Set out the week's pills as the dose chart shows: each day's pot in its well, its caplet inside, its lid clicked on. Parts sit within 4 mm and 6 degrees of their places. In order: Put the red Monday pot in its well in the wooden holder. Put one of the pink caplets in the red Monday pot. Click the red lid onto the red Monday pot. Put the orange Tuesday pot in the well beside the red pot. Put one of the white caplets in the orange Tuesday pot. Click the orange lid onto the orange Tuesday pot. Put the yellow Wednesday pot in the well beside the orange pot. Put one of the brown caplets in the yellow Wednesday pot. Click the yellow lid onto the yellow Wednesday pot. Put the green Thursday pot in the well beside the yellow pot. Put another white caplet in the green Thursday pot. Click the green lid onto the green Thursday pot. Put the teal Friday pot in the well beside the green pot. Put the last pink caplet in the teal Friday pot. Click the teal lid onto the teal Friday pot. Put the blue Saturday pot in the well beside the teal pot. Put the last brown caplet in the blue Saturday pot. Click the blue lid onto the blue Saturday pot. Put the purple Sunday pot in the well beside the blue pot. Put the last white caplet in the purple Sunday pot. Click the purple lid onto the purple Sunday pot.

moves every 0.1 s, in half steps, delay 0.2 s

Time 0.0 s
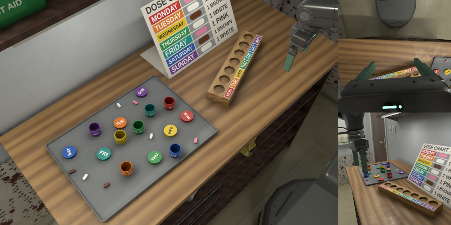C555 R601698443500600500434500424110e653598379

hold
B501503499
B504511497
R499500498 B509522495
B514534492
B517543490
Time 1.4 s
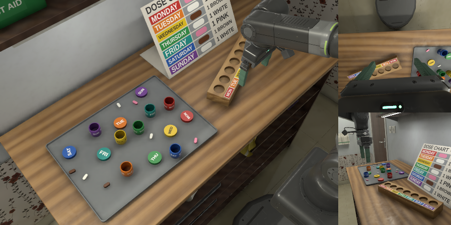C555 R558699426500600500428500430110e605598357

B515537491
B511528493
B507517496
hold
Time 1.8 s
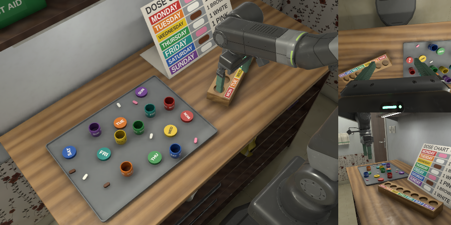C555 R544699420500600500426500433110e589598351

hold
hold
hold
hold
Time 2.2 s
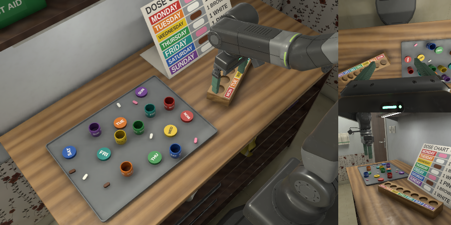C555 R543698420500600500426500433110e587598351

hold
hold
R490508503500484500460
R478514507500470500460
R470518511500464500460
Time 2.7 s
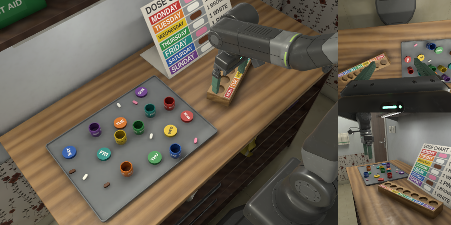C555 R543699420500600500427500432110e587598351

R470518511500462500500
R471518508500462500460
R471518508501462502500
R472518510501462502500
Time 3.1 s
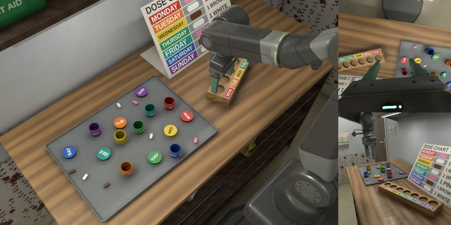C555 R536703422500600500448500415070e581599356

R472518510500464500500
R472518510500464500500
R472518510500462500500
R473518508500462500500
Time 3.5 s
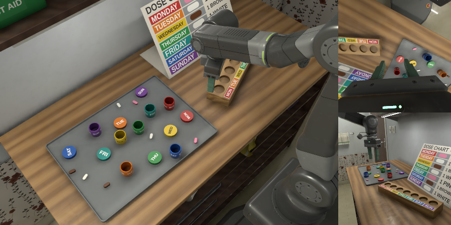C555 R530707425500600500473500404053e576601361

R472518507500464500500
R472518510501464502500
R472518510501462502500
R472518510500462500500
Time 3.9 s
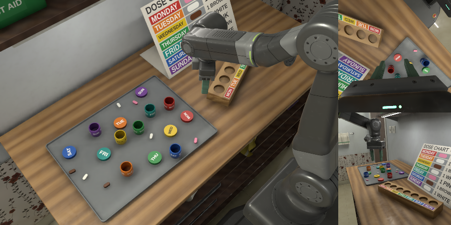C555 R524711427501600500501500400053e570603365

R471518508500462500500
R473518508500464500500
R473518508501464502500
R472518510501464502500
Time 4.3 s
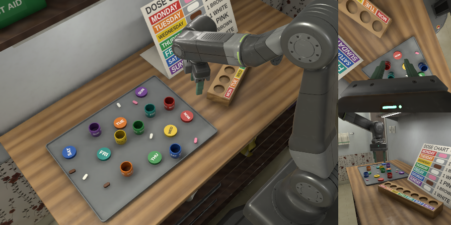C555 R517716429501600500532500405053e564606368

R472518510500462500500
R472518510500462500500
R473520508500464500500
R472520507500464500500
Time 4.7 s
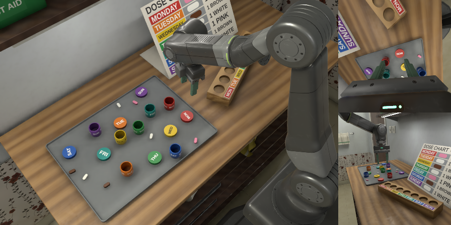C555 R510720431501600500557500418053e558609372

R473522508498462501500
R473524508500462503500
R473526508501464502500
R473528508500464500500
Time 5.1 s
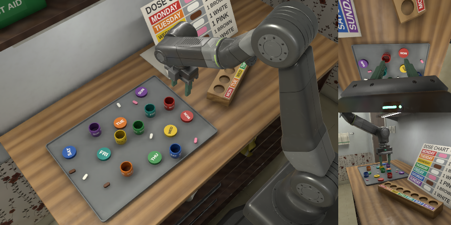C555 R504725434500600499578500437053e553613376

R472532510500464500500
R473538508501464502500
R477542506501468502500
R485538504500480500500
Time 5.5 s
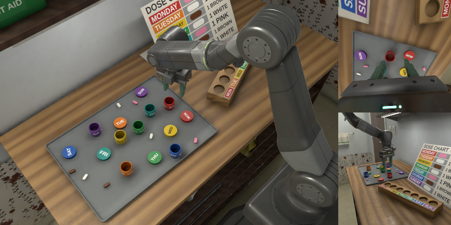C555 R499731435500600500590499457053e546617379

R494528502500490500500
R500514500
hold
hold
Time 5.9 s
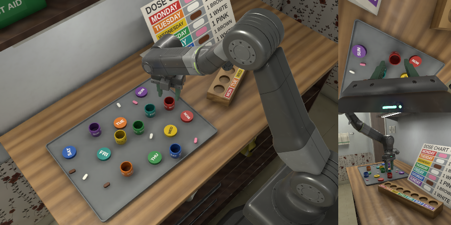C555 R496738436500600500595499470053e542621382

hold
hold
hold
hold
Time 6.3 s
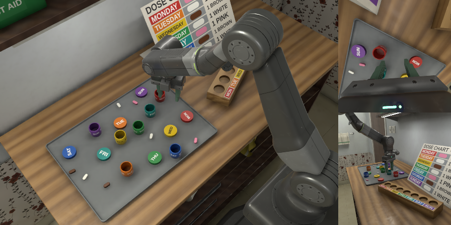C555 R496739436500600500595500470053e542621382

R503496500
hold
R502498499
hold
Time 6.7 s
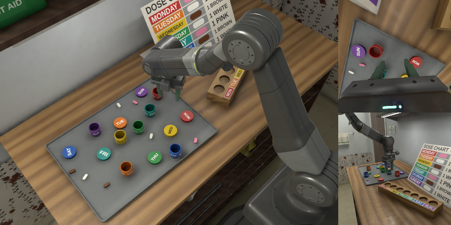C555 R496738436500600500595500470053e542621382

R500500500
R487498516
R472498532
R462500543
R461500544
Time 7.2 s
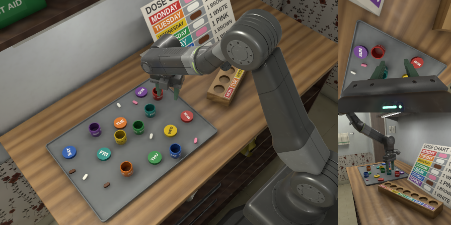C555 R492738441500600500595500470053e540623384

R469500535
R479500525
hold
R500498503
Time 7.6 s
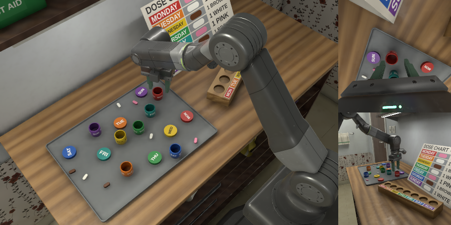C555 R486739448500600500595500470053e536629388

R502498499
hold
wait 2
R500514500
R499532498
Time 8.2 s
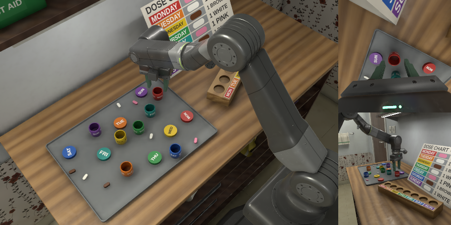C555 R485739448500600500595500470053e535629389

R499540498
R499536498
R502528499
R502520499
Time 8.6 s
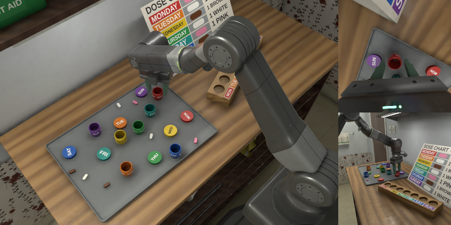C555 R485746448500600500595500470053e533633391

hold
R502502499
hold
R502498499500500500460
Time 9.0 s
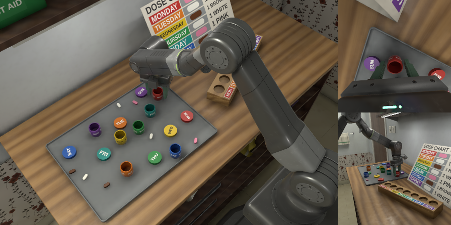C555 R485749448500600500595500470053e532634391

R502498499500500500460
R502500499501500502460
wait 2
R503498500500500500490
R503498500500500500490
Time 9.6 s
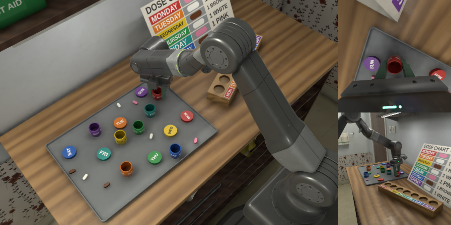C555 R485749448500600500595501470039e532634391

R502498499500500500490
hold
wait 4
R502476499
R503450500
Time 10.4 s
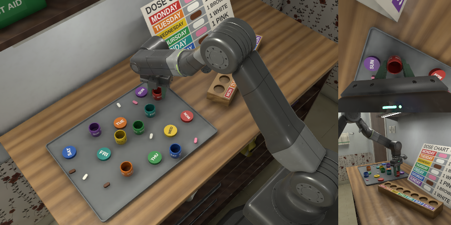C555 R485749448500600500595500470038e532634391

R506434501
R512432498
R530440499499502498500
R550450501499504498500
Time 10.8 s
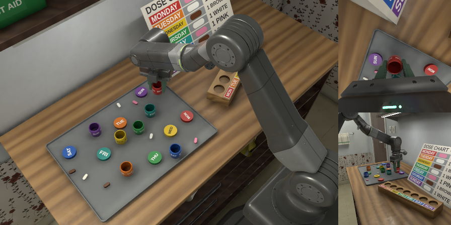C555 R486737448500600500595501470038e536628388

R574466503500506500500
R592476501500508500500
R605488501500510500500
R611494501500510500500
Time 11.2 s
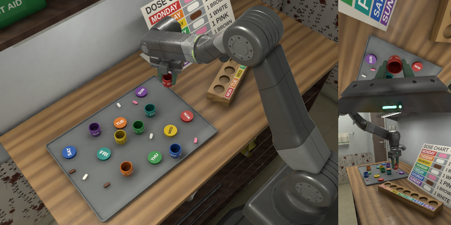C555 R503729448500600500594500465038e546620386

R611498501500510500500
R609498503500510500500
R604502502500510497500
R597506500500508497500
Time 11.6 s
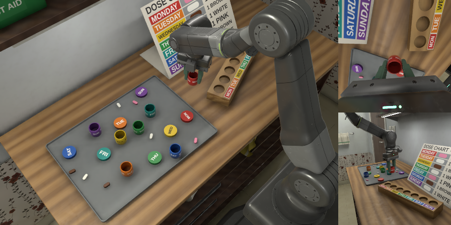C555 R523729449499600500591501459038e559613384

R580510501500506500500
R564516500500506500500
R538526500
R519532498
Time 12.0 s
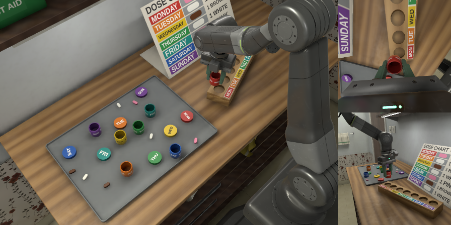C555 R542732450499600500588500453038e566611385

R506530498
R503526498
R500516497
hold
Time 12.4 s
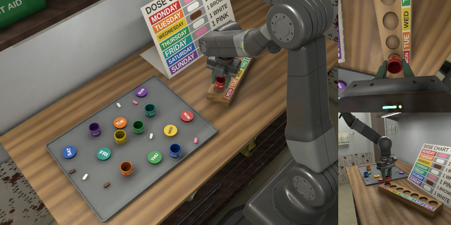C555 R543739449500600500588500453038e565613388

hold
hold
hold
hold
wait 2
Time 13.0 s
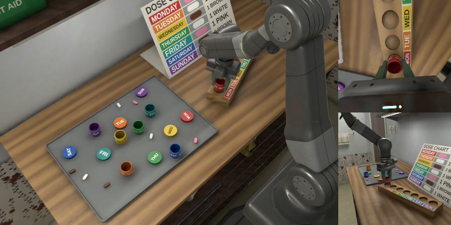C555 R543739449500600500588500453038e565613389

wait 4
R499506498
R499514498
R500518500
R502516499
R502510499
hold
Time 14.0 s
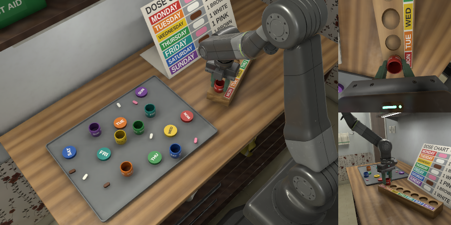C555 R543742450500600500588500453038e563615391

hold
R500498497
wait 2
R502498499500500500513
hold
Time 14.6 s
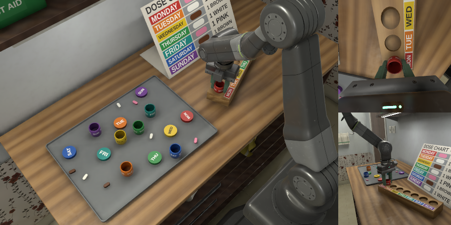C555 R543743450500600500588500453038e563615391

hold
hold
hold
hold
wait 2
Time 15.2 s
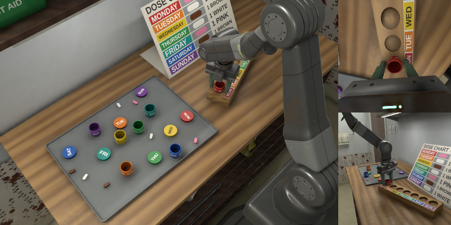C555 R543743450500600500588500453051e563615391

R500478497
R500458497
R499450496
R496456488
R486464470500496500500
R477470449500490500500
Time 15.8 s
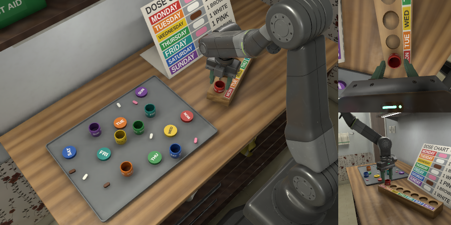C555 R543734449500600500588500453051e566611386

R466478428500486500500
R459486413500486500500
R455494405500484500500
R457498404500484500464
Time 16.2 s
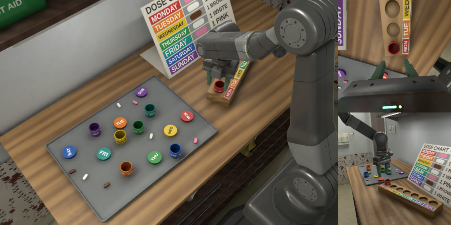C555 R537729437500600500592500460051e567607375

R455500405498482501500
R457504407498482501500
R459510413498484501500
R462516420500486500500
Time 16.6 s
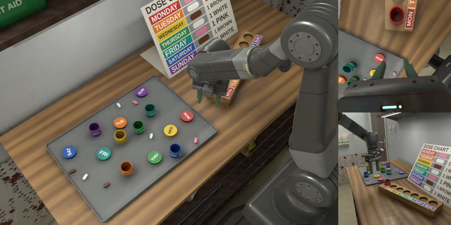C555 R526729415500600500596500474017e566604364

R469524435500490500500
R477532452498492501500
R488530472
R496524488498498501500
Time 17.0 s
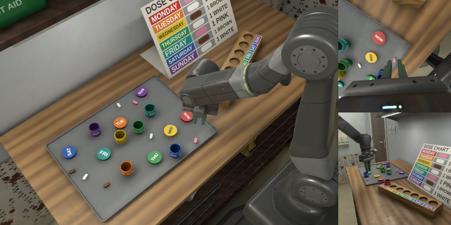C555 R519735400500600501598500482015e562605360

R500514497
hold
R502500499
hold
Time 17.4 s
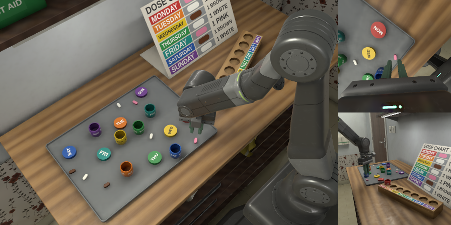C555 R518738399500600500598500483015e559606360

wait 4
R503520500500504500500
R504542499500506500500
R504554499
R502550499500502500500
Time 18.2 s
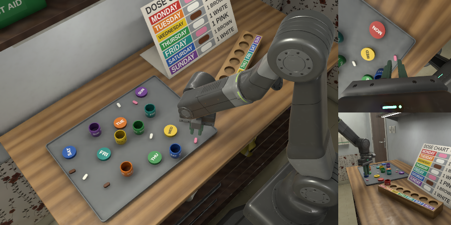C555 R519744399500600500598500480015e556607362

R502540499
R502528499
R504514499
hold
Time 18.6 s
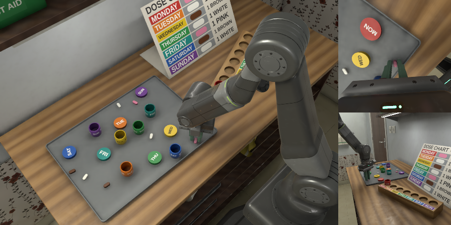C555 R519752399500600500598500479015e548612366

hold
R500500500500500500485
hold
hold
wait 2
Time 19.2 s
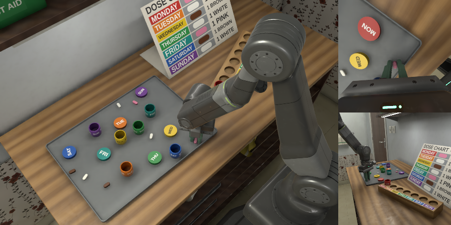C555 R519752399500600500598500479015e548612366

hold
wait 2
R502474499
R503448500
R504428502
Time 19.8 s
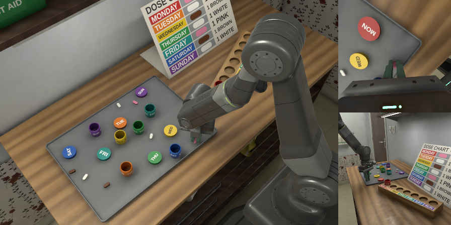C555 R519752399500600500598500479009e549611365

R507424509500502500500
R514430527500504500500
R523444545500506500500
R533462568500510500500
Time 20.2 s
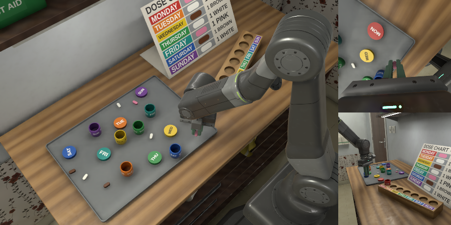C555 R520735402500600500598500478009e562605361

R541474587502514499500
R548488600502516499500
R551496603502516499500
R552500604500516500500
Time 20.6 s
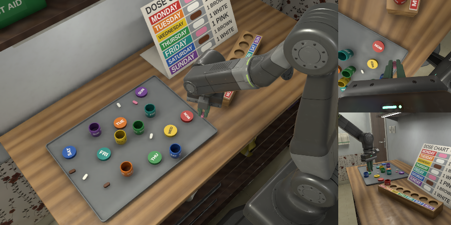C555 R527729416500600500596500470009e567604366

R551502603502516499500
R547506595502514499500
R540510583502512499500
R530518563502510499500
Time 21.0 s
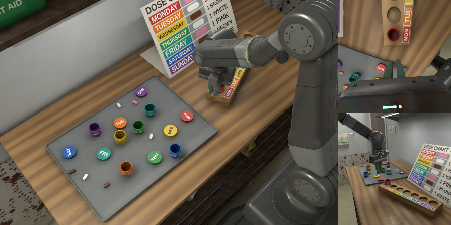C555 R539729441500600500591500458009e567608379

R522524544502508499500
R512526521
R505524506
R502514499
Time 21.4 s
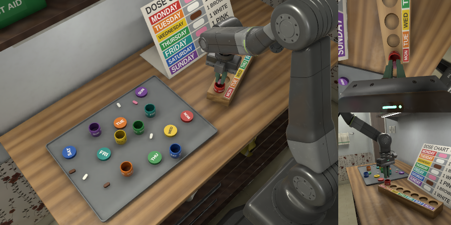C555 R544734451500600500588500453009e566612387

hold
hold
R500498497
hold
